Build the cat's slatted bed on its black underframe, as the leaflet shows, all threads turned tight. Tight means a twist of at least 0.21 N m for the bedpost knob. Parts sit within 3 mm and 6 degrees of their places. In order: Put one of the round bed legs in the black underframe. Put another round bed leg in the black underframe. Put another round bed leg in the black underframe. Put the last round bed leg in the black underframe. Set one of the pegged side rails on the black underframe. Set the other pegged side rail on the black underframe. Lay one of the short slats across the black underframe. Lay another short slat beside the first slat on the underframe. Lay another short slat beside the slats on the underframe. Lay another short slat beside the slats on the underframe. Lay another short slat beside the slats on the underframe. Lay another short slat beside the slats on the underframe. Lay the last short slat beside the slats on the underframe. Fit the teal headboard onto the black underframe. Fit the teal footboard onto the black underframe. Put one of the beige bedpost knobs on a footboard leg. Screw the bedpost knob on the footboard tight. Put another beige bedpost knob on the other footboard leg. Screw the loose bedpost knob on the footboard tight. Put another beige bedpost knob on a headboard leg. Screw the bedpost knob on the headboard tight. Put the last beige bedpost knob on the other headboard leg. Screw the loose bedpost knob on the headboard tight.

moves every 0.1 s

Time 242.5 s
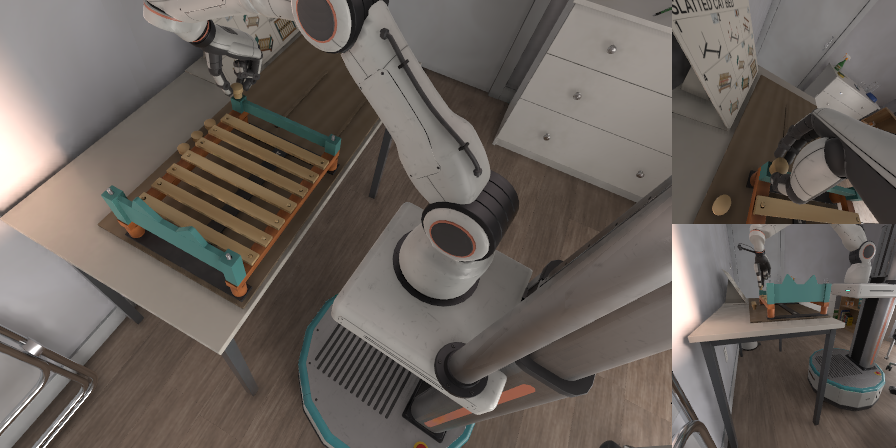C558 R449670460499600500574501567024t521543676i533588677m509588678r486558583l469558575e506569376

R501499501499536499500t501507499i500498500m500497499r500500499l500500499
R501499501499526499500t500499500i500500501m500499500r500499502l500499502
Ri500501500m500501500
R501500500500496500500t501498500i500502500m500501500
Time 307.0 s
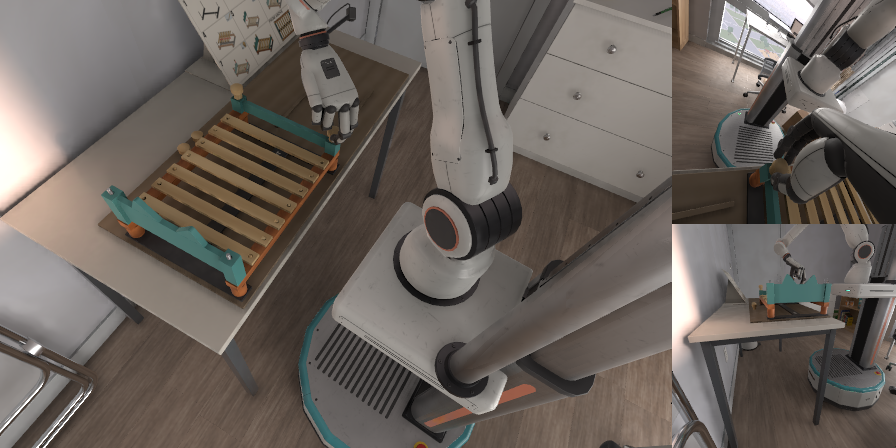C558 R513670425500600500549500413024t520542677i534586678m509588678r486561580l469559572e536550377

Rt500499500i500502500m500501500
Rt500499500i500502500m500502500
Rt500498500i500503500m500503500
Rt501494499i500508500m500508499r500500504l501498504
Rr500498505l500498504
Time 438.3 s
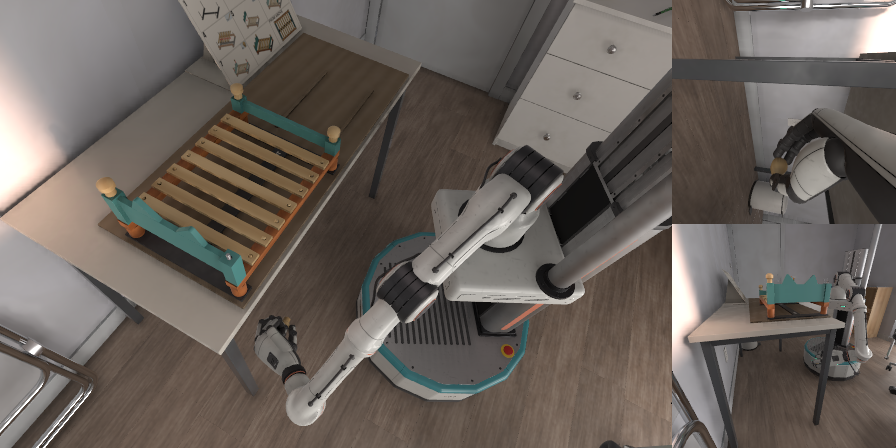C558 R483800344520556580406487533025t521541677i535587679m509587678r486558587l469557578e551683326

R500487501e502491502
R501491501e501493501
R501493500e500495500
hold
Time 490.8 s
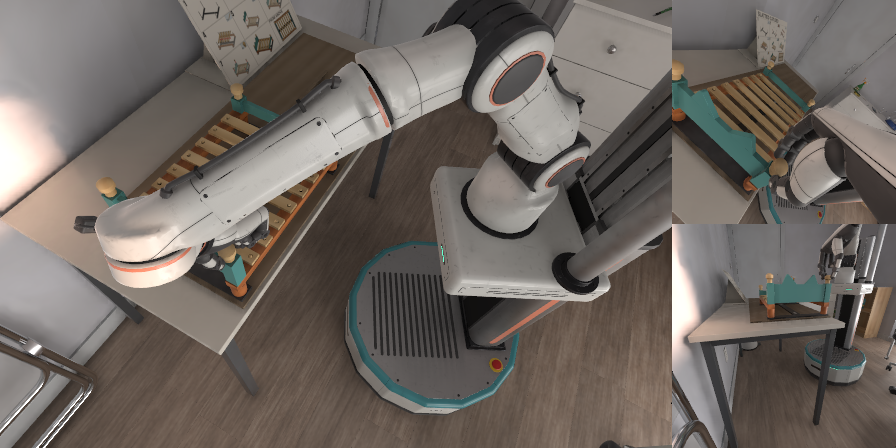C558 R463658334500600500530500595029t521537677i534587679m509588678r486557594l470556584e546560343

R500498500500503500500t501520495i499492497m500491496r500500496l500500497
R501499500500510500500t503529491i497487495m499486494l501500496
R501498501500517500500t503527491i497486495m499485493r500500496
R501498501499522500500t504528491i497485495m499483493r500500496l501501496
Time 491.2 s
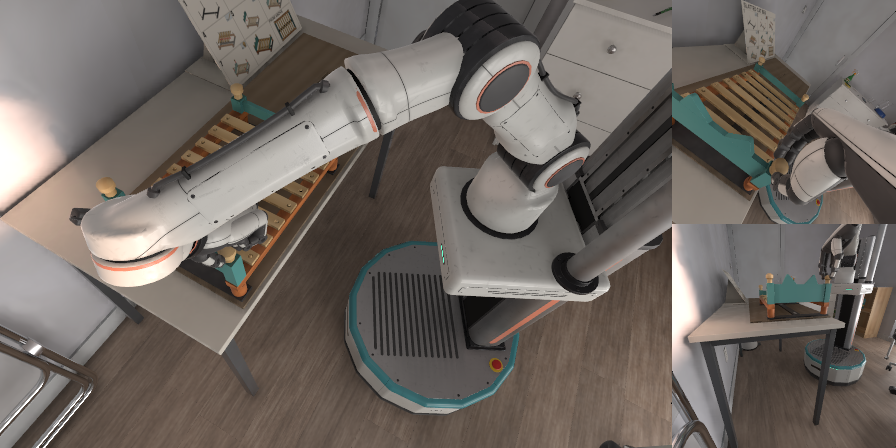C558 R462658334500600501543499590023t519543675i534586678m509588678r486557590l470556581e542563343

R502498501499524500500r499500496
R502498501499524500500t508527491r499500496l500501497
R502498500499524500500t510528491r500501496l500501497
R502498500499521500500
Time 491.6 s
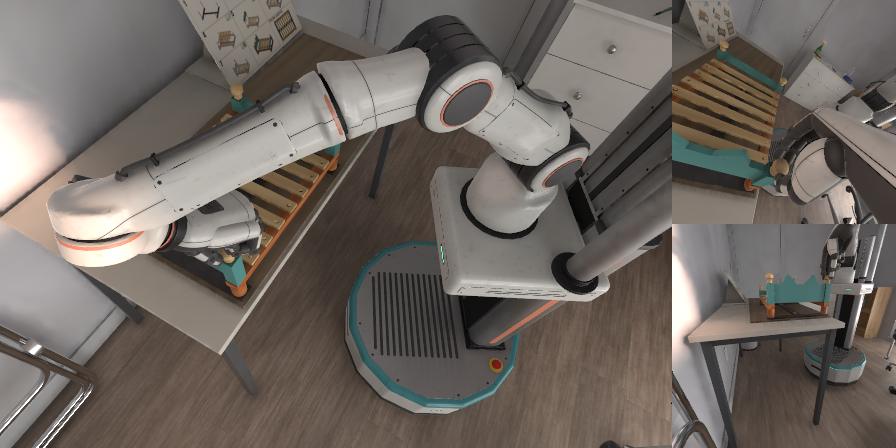C558 R462658334500600500571500570021t515543675i534584677m509588678r486557585l470557577e536569344

R502498500499516500500t513528491r500501496l500501497
R502498500499509500500
R501498500499504500500t515528491r499501497l500501497
hold
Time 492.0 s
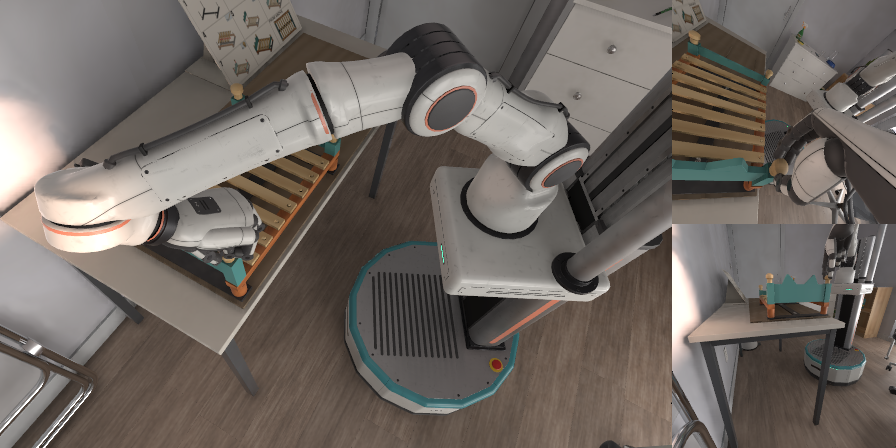C558 R463658334500600500581500559021t515543675i534584678m509587678r486558581l469559573e534572345

Rt515528491r500502499l500501499
Rt511522494i497490497m500488495
Rt504507499i499496499m500496499r500500501
Rt499499500i500500499m500501500r500499500l500499500
Rt500499500i500501500m500501500
Rt500498500i500501500m500502500
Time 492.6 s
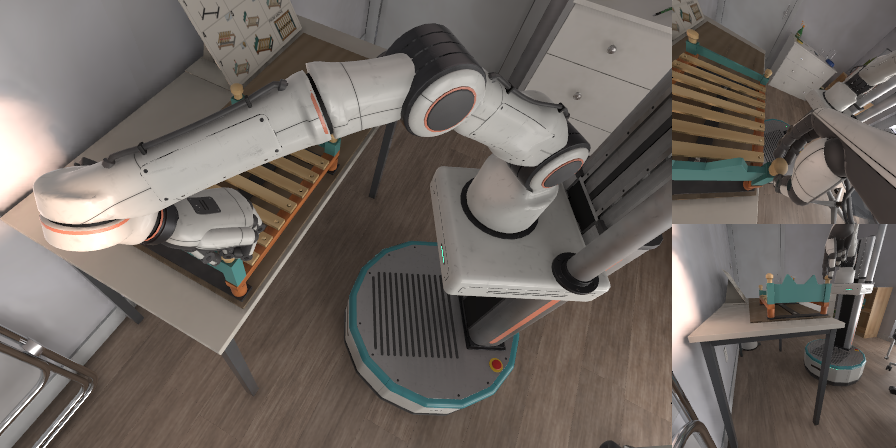C558 R463658334500600500581500559025t515542676i535587678m509589679r486559580l468559572e534572345

Rt500498500i500501500m500502500
Rt501494500i500506499m500507499r500499502l501500502
Rt504495501i499509500m500508499r500500505l501499502
Rt505498500m500505499r500499505l501498507
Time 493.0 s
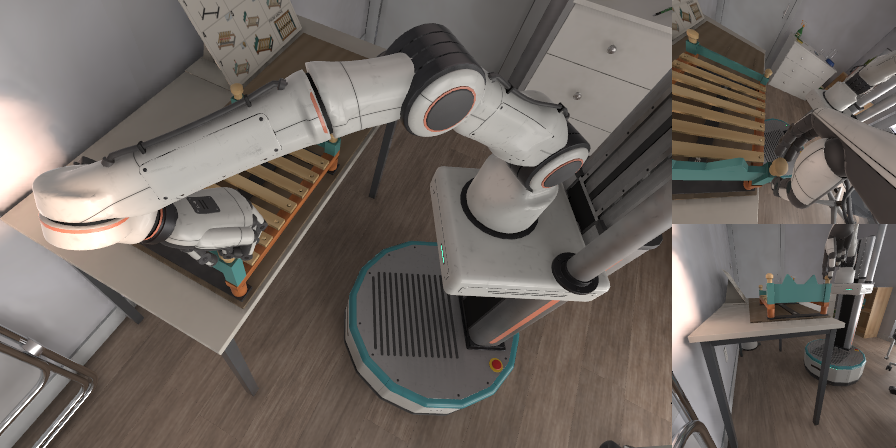C558 R462658334500600500581500559039t517536676i534595678m509597678r486558583l469558574e534572345

Rt504500500i499503500m500501500r500499509l501498505
Rt502501500
Rr499500506l501498504
R501498501t501500500
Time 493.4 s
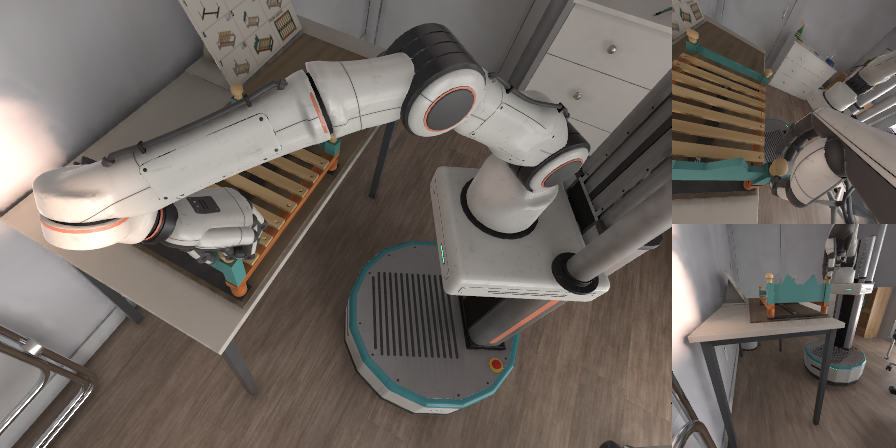C558 R462658334500600500581500559038t520537676i533596678m509597678r486557592l470555581e534572345

Rt501500500r500500502l501499503
Rl500500502
hold
Rl500501502
R502497501t500496500i500504500m500504500
R502489501t500494500i500506500m500506500
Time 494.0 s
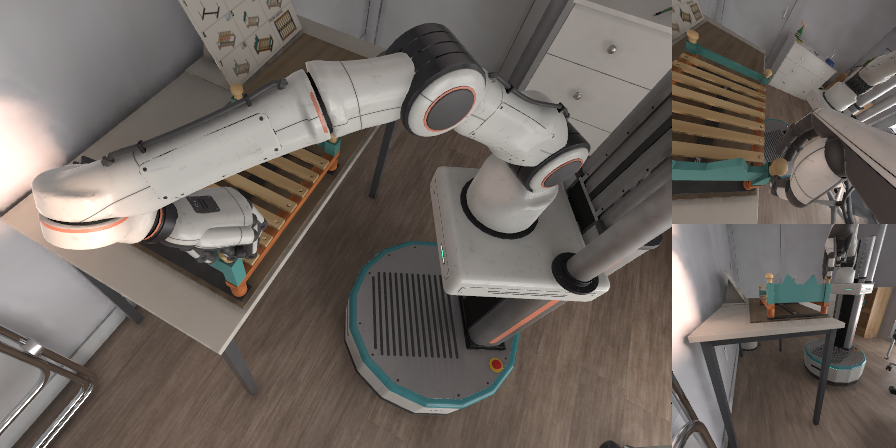C558 R463657334500600500581500559040t521536676i533597678m509597678r486557593l470555584e534572346

R502479501t500496500i500503500m500503500
R508470503500497500500t500493500i500506500m500506500
R515466505501493500500t501489500i500511500m500510500
R524465507501488500500t501485500i500515500m500515500
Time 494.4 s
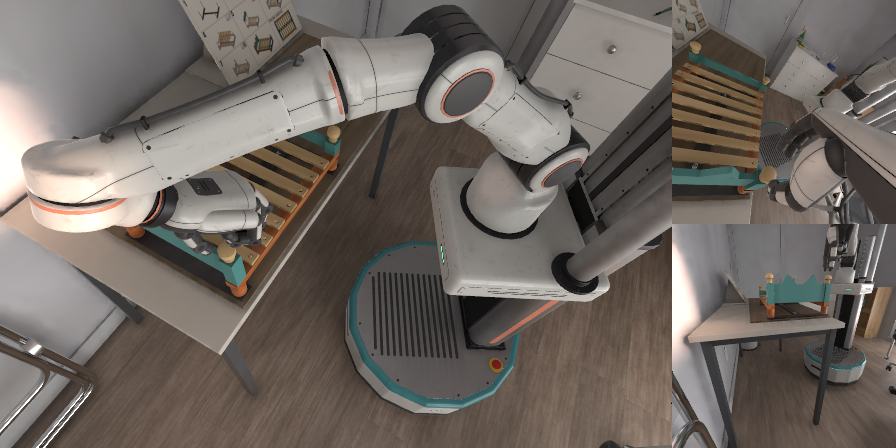C558 R465646335500600500578500563058t521527676i533606678m509606678r486557593l470556585e539565347

R530468508501484499500
R531474508501482499500
R529480506501482499500
R526485506501482499500
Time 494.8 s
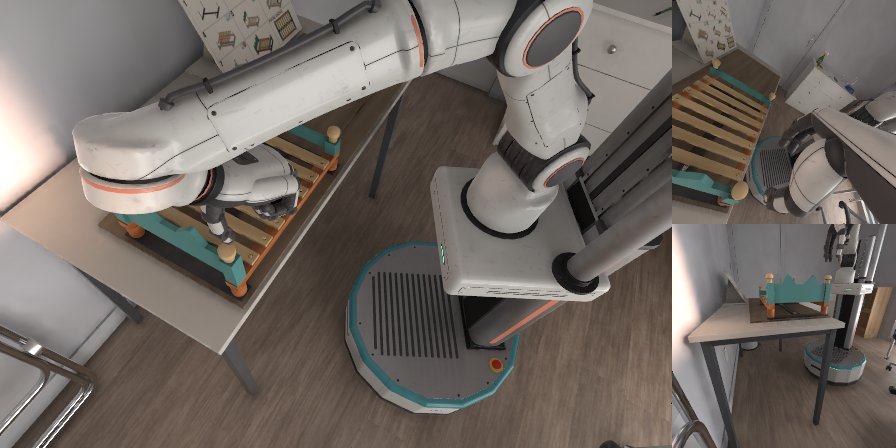C558 R477635338499600500560500580079t522516676i533616678m509617678r486557593l470556585e555550350

R524487506501482499500
R524487506501482500500
R525486505501483500500
R524487505501483499500
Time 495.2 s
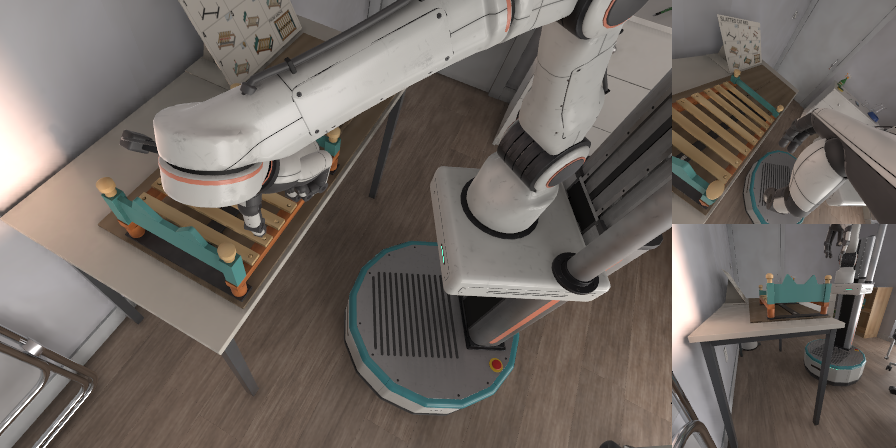C558 R487629341499600500536500593079t522516676i533616678m509617678r486557593l470556585e570541354

R522488505501484499500
R518490504500488500500
R513493503500492500500
R507496502501496499500
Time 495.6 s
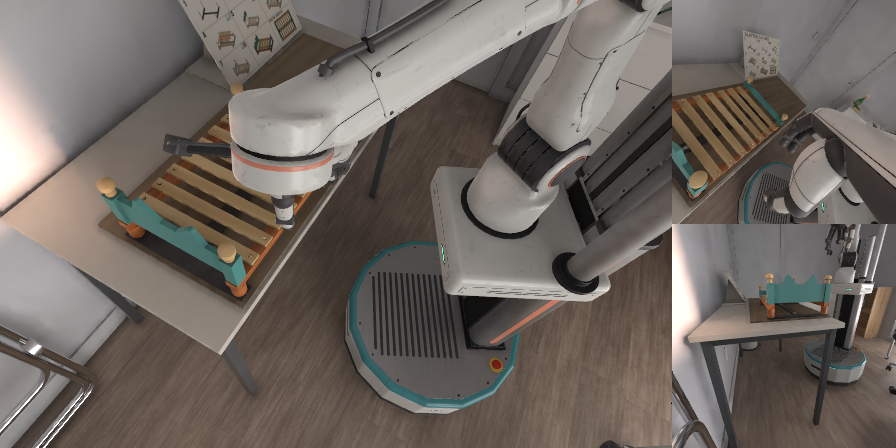C558 R494625342499600500517500598079t522516676i533616678m509617678r486557593l470556585e581537359

hold
R500500501500500500500
hold
hold
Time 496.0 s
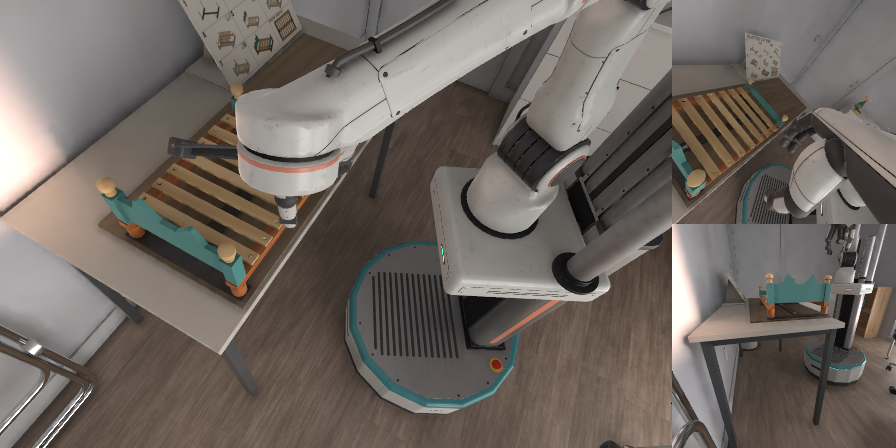C558 R495625342500600501516499599079t522516676i533616678m509617678r486557593l470556585e582537359

hold
hold
hold
hold
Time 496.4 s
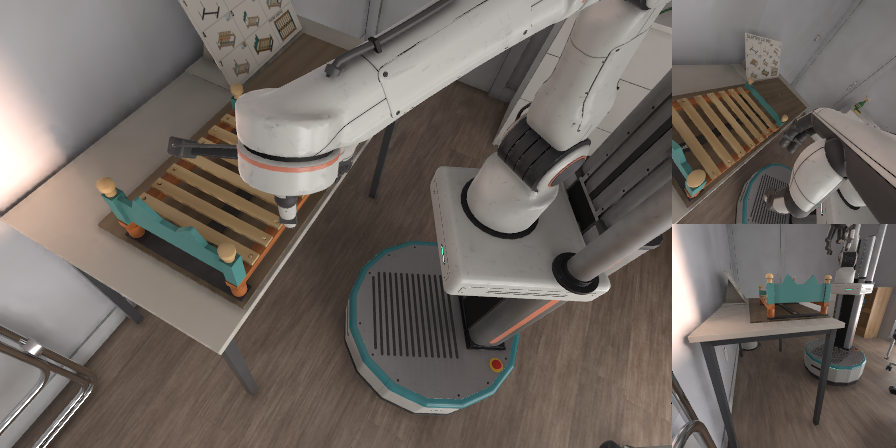C558 R495625342500600501516499599079t522516676i533616678m509617678r486557593l470556585e582537359

hold
hold
hold
hold
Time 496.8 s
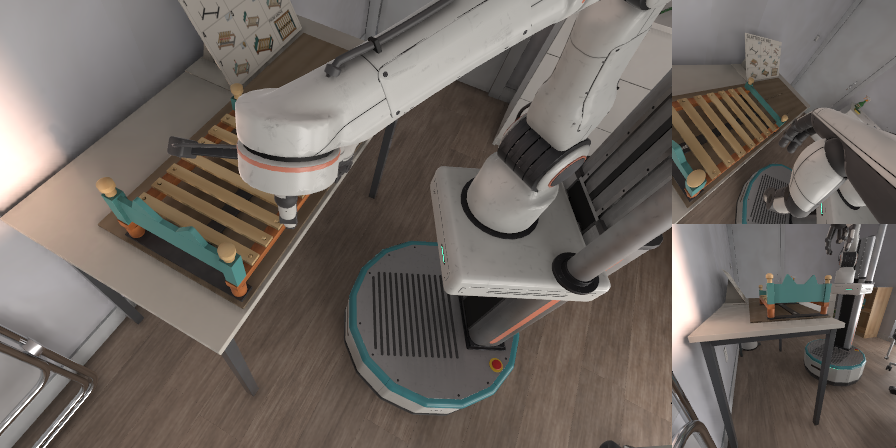C558 R495625342500600501516499599079t522516676i533616678m509617678r486557593l470556585e582537359

done
